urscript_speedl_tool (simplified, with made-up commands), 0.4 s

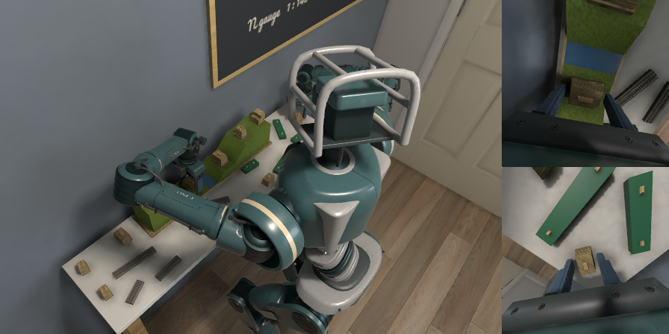R 236 1010 1182, 0 100 0, -98 0 -20, 43. L -173 990 795, 0 100 0, 74 1 -67, 70. Base. Camera 1034, 3 75 66, 100 -3 0

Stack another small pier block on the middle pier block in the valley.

right: speedl(in_tool([0.000, 0.000, 0.006, 0.00, 0.01, 0.00]), a=5)
right: rq_move(255)
left: speedl(in_tool([-0.025, 0.005, -0.080, 0.00, 0.00, 0.20]), a=5)
left: rq_move(92)
set_base([0.000, 0.000, 0.000])
